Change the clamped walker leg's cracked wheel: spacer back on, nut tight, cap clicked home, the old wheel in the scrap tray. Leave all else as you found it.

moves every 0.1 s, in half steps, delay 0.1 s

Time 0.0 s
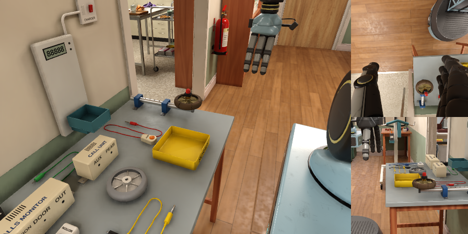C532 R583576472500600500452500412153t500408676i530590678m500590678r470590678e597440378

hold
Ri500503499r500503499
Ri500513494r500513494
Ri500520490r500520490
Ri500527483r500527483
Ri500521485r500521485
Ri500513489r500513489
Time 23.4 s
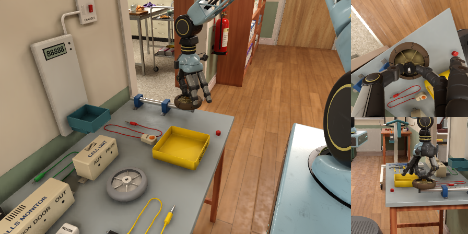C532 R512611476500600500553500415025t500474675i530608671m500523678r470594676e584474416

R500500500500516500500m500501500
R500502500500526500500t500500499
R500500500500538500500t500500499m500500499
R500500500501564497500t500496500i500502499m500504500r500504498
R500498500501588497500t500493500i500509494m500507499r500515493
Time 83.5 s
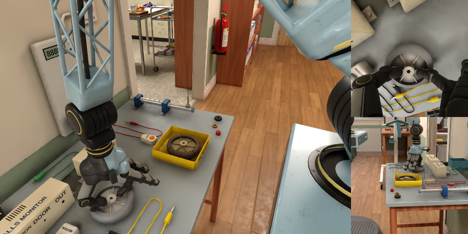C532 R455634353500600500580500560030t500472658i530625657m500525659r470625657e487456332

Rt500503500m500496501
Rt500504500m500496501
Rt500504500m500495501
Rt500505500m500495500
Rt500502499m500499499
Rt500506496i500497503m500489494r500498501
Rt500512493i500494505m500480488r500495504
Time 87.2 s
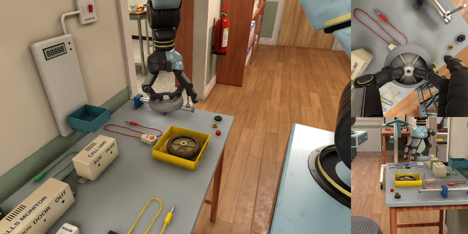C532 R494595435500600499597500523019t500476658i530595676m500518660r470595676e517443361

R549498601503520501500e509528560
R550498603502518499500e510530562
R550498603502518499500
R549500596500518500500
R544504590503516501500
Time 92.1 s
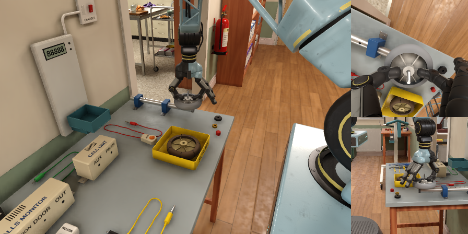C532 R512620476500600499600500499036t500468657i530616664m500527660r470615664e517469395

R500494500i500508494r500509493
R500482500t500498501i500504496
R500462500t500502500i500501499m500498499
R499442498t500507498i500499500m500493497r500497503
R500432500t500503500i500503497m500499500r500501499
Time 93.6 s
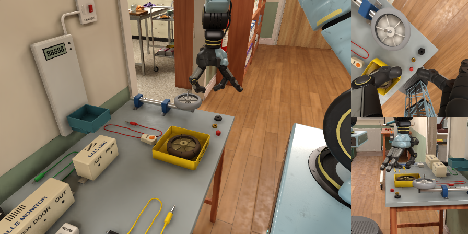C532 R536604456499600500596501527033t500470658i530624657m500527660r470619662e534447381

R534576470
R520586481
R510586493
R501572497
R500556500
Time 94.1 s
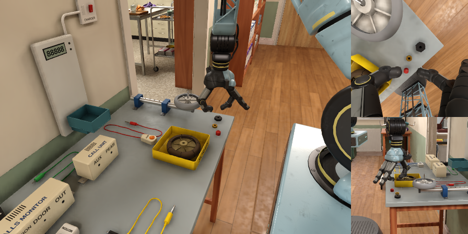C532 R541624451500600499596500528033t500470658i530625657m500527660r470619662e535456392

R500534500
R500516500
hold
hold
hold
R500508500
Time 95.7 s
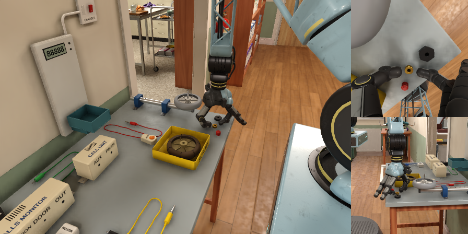C532 R540639452500600500596500528033t500470658i530625657m500527660r470619662e535466402

hold
Rt500504500m500496500
Rt500505500m500495500
Rt500505500m500495500
Rt500504500m500495500
Rt500503500m500495500
Rt500503500m500495500
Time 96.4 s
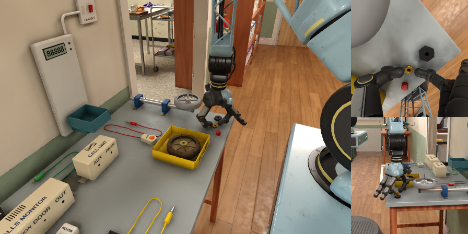C532 R540639452500600500596500528022t500476658i530625657m500520660r470619662e535466402

Rt500503500m500495500
Rt500504500m500495500
Rt500504500m500495500
Rt500501500m500498500
Rt500501498i500499501m500497498r500505495
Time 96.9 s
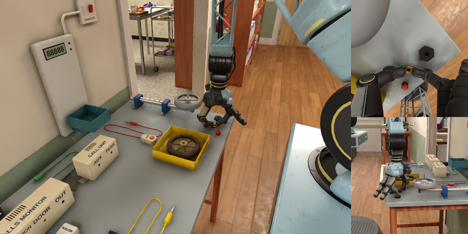C532 R540639452500600500596500528013t500479659i530625657m500515661r470619662e535466402

Rt500502497i500496503m500495496r500502498
R500496500i500494505m500495497r500500499
R500488500t500505498i500493506m500493497r500498501
R500480500i500492506r500498502
R500478500t500506498i500492506m500492497r500498501
R500468500t500506497i500492506m500491496r500498501
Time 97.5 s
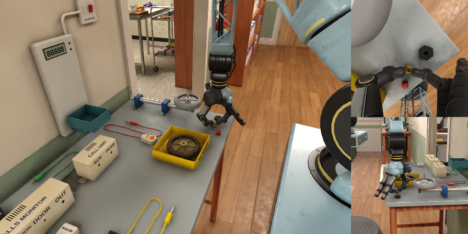C532 R540637452500600500596500528013t500479658i530615665m500514660r470613667e535464400

R500454500i500492505r500496502
R500432500i500493504r500492505e509454458
R500410500r500492505e509444445
R495396504i500494503r500492505
R487392511i500493504
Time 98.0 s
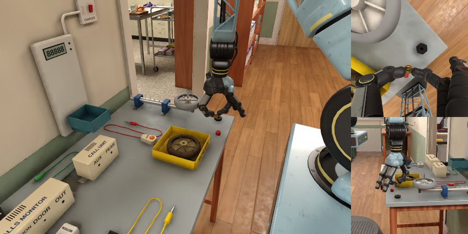C532 R540621452500600500596500528013t500479658i530605672m500514661r470604672e536452388

R475404521
R460422537i500495502
R441446553
R424470568
R419488575i500498501
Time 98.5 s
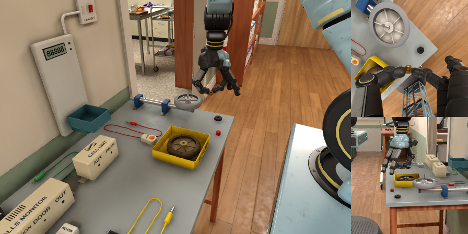C532 R531601460500600500596500528013t500479658i530596676m500514661r470600675e531449381

R418498573
R429506561
R445514547
R468522531
R485530516
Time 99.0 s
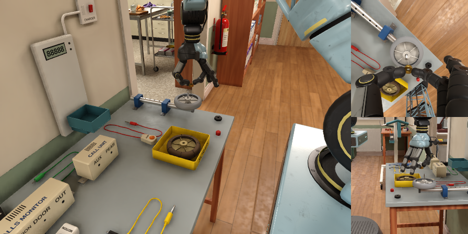C532 R514602475500600499596500528013t500479658i530594677m500514661r470600675e522459388

R497528504
hold
hold
hold
hold
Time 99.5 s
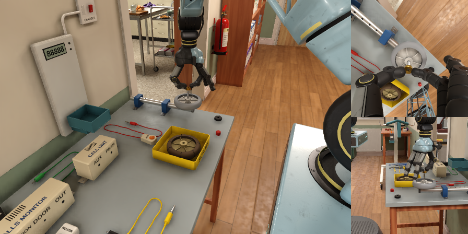C532 R513606476500600500596500528013t500479658i530594677m500514661r470600675e522461390

R500504500
R501508502
R501510502
R500510500
R499508498
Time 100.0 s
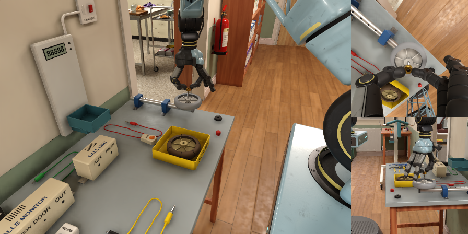C532 R513608476500600499596500528013t500479658i530594677m500514661r470600675e521462391

R500508500
hold
R500502500
hold
hold
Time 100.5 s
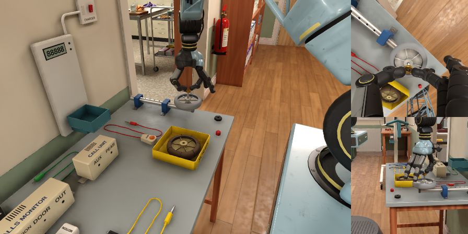C532 R513609476500600500596500528013t500479658i530594677m500514661r470600675e521462391

hold
R500512500
R500524500
R500534500
R500532500
R500524500
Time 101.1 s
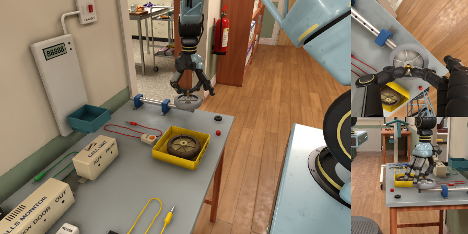C532 R513614476500600499596500528013t500479658i530594677m500514661r470600675e520466394

R500516500
R500508500
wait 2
Rt500503499m500495498
Rt500500501m500499500
Rt500499500m500501500
hold
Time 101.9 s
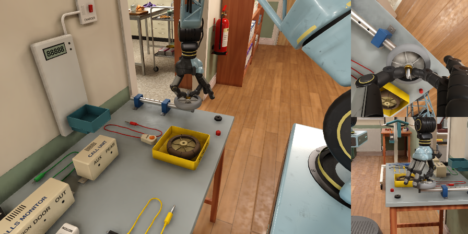C532 R513617476500600500596500528013t500478659i530594677m500514661r470600675e520466394

Rt500498500m500502500
Rt500498500m500502500
Rt500495500i500502499m500506500r500502499
Rt500493500i500516492m500510500r500513492
Rt500493500i500520489m500510500r500514491
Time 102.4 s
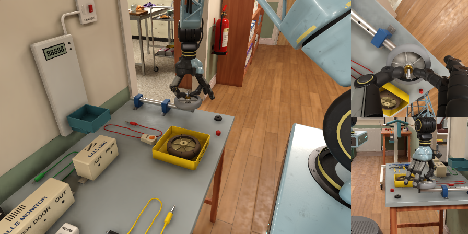C532 R513617476500600500596500528024t500474659i530599674m500521660r470604673e520467395

Rt500496500i500516490r500513491
Rt500499500i500511492r500511491
Ri500511491r500510491
Rt500501500i500509492r500508493
hold
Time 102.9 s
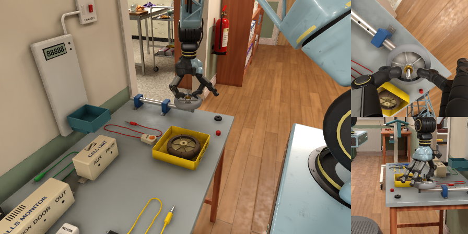C532 R513617476500600500596500528034t500470658i530621660m500527660r470622659e520467394

R500496500
R500488500i500502499
R500476500
R499464498
R500458500
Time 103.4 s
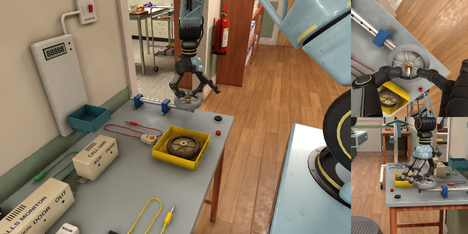C532 R513613476500600500596500528033t500471658i530625657m500527660r470624657e521464393

R500458500
R500470500
hold
hold
hold
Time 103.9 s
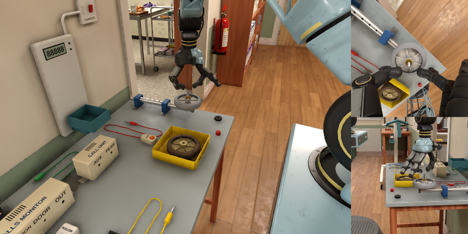C532 R513607476500600500596500528033t500471658i530625657m500527660r470624657e521461390

hold
Rt500499500
Rt500493507m500507506
Rt500475518m500527517
Rt500452519m500548518
Rt500451511m500552509
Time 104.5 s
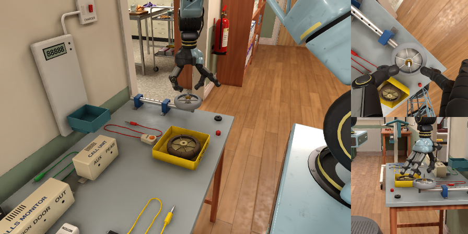C532 R513607476500600500596500528084t500447676i530625657m500555678r470624657e521461390

Rt500464502
Rt500479497m500517498
Rt500489497
Rt500495498
R500496500t500499499m500498500
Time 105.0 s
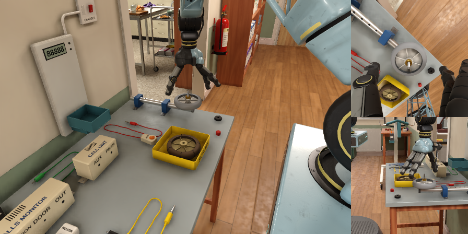C532 R513607476500600500596500528153t500409676i530625657m500591678r470624657e521461390

R500484500t500504500m500494500
R500470500t500507500m500492500
R502466499500498500500t500510500m500491500
R504470498500494500500t500510499m500490499
R510478497500482500500t500509499m500490499
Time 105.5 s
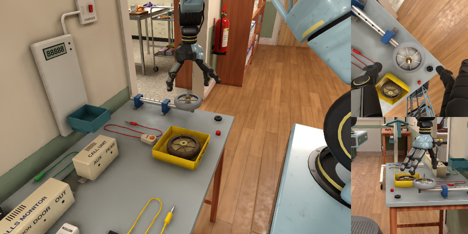C532 R513601476500600500596500529136t500419676i530625657m500578679r470624657e523458388

R515482495500470500500t500507499m500490499
R521488492500454500500t500506500m500490500
R521492492500438500500t500506500m500489500
R521496492500424500500t500507500m500489500
R521496492500414500500t500508500m500489500
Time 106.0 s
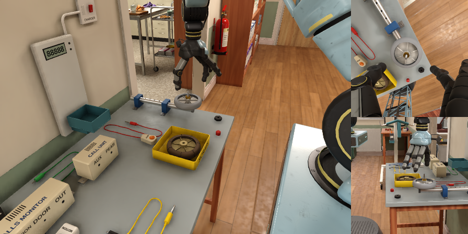C532 R517598475500600500574500567109t500429676i530625657m500561678r470624657e530454388

R522496491498408501500t500508500m500489501
R522498491498406501500t500509500m500489501
R522500491498406501500t500509500m500488500
R521500492500406500500t500509500m500488500e558488510
R522498491500406500500t500509500m500488500
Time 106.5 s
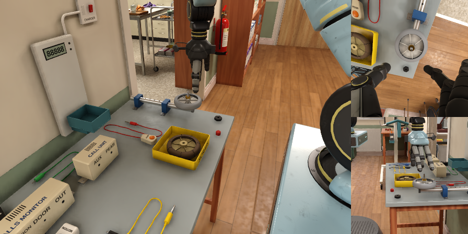C532 R523598473500600500502500600080t500441676i530625657m500544678r470624657e544451390

R524500490500406500500t500509500m500489500
R522500491498408501500t500509500m500495500
R521500492498408501500t500510500m500495500
R523500493500406500500t500511500
R523502493500406500500t500512500
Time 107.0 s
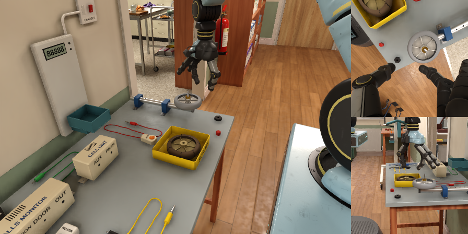C532 R528598471500600500428500570056t500454676i530625657m500533678r470624657e557449392

R522502491500406500500t500503500
R522502491498406501500t500503499i500499501m500494498r500498502
R522504491498406501500t500502500i500499500m500500499r500501500
R522504491498408501500t500505500i500500499m500501500
R521506492500408500500t500505500i500501499m500503501
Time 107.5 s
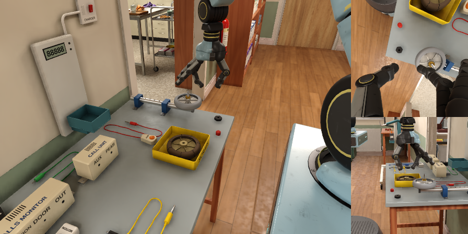C532 R534598469500600500400500495047t500461676i530623658m500531677r470625657e569449394

R521506492500410500500t500502500i500501500m500497500r500499501
R521508492500418500500t500501500i500501500m500501500r500499500
R519510493498432501500t500502500r500500499
R519512493498448501500r500501499
R519514493500464500500
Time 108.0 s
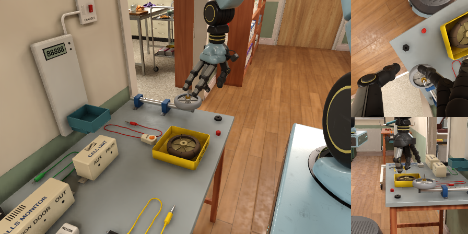C532 R539600467500600500424500435045t500465676i530625657m500532678r470624657e580451396

R519516493500480500500
R519522493500490500500e520508508
R523540493
R527560491
R518580491
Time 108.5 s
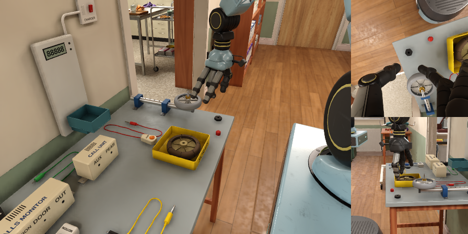C532 R544609465500600499431500428044t500465676i530625657m500533678r470625657e584454399

R509584496
R503574496
R500552500
R500526500
R500510500
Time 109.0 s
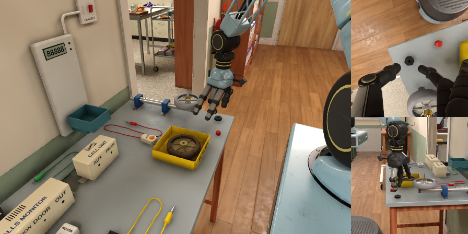C532 R545625465500600499431500428044t500465676i530625657m500533678r470625657e582462407

hold
hold
hold
R497510499
R497520499
R497534499
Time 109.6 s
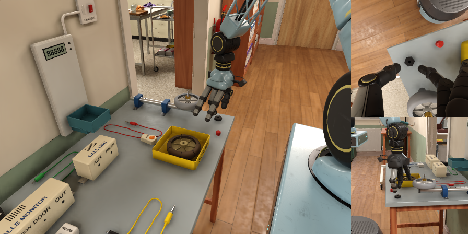C532 R545626465500600500431500428044t500465676i530625657m500533678r470625657e581463408

R498540501
R500538500
R500530500
R499520498
R499512498
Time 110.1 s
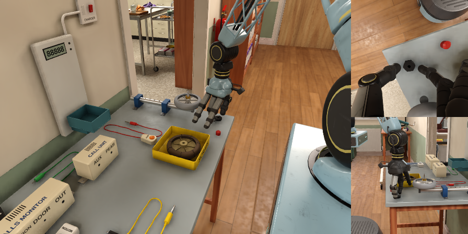C532 R545634465500600499431500428044t500465676i530625657m500533678r470625657e580469412

R500506500
hold
hold
Rt500504500m500497500
Rt500505500m500495500
Rt500505500
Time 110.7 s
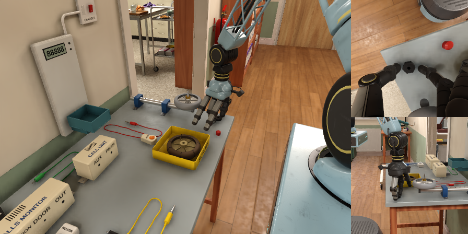C532 R545635465500600500431500428041t500467676i530625657m500531678r470625657e579469413

Rt500505500m500495500
Rt500505500m500495500
Rt500505500m500495500
Rt500505500m500495500
Rt500501500m500499500
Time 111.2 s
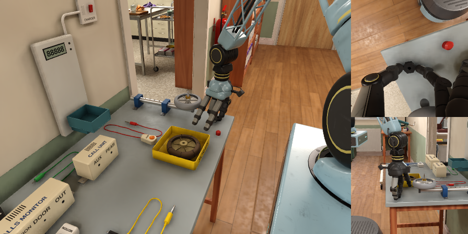C532 R545635465500600500431500428029t500472676i530625657m500524678r470625657e579469412

Rt500507497i500498502m500489496r500497503
Rt500515495i500494505m500479492r500493506
Rt500519493i500492507m500472488r500493506
Ri500493506r500492506
R500494500t500519493i500492506m500472488r500492506
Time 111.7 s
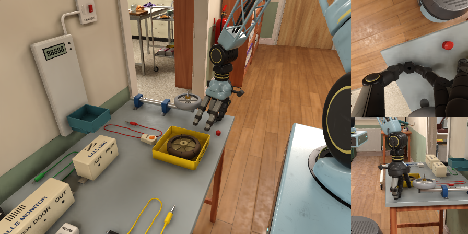C532 R545635465500600500431500428025t500474675i530618663m500522677r470617663e579469413

R500486500i500491506r500492506
R500476500i500493505r500492505
R500472500i500492505r500492505
R500462500i500492505r500492505
R499446498i500495503r500492505
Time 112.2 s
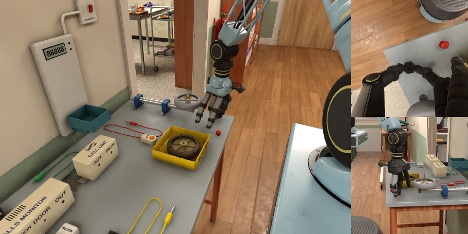C532 R545630465500600500431500428025t500475675i530605672m500522677r470605671e581465410

R498424501i500496502r500493504
R498406501
R493400503i500497501
R485402505i500497501
R471418509500498500500i500496502r500499500
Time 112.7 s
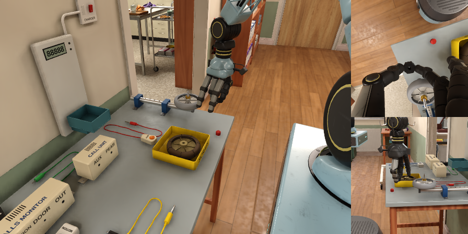C532 R544608465500600500431500428025t500475675i530600674m500522677r470598675e583453398

R461438512500494500500i500495502
R454460516498476501500
R451474517498452501500r500497501
R447484519500432500500
R444490518500422500500
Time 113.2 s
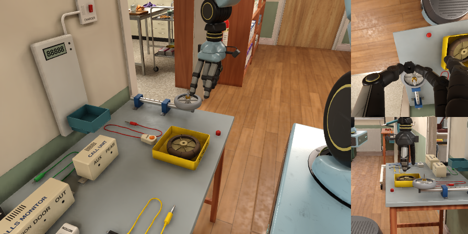C532 R533597469500600500455500411025t500475675i530595676m500522677r470595676e583452397

R443494519500418500500
R445498520500416500500
R444502518501416502500e513540536
R444502518501416502500
R449508518501426502500
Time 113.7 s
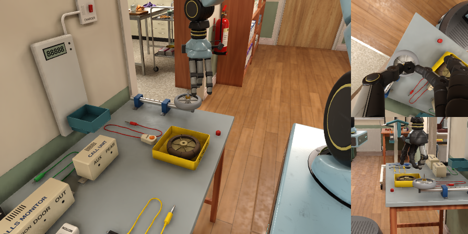C532 R519597473500600500525500403025t500475675i530595676m500522677r470595676e585461406

R454514516500440500500
R467522509500460500500
R485528505500480500500
R496526502
R500514500501500502500
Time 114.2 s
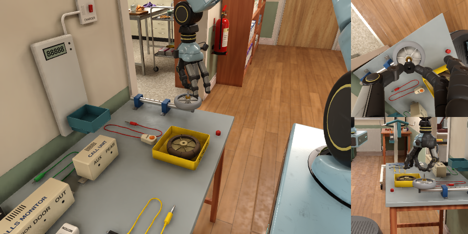C532 R512602476500600500554499416025t500475675i530595676m500522677r470595676e583468412

hold
hold
hold
R500504500
R500506500
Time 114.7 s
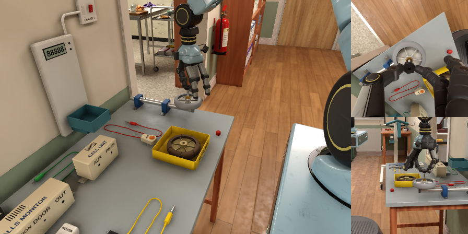C532 R512603476500600500554500416025t500475675i530595676m500522677r470595676e584468412

R500510500
R500510500
R500510500
R500508500
hold
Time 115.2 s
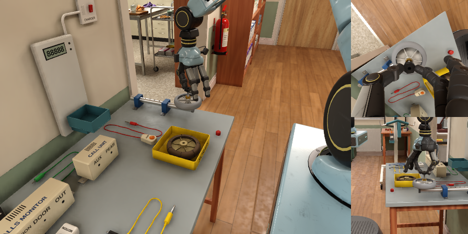C532 R512605476500600500554500416025t500475675i530595676m500522677r470595676e583470413

hold
hold
R499512498
R499524498
R500526500
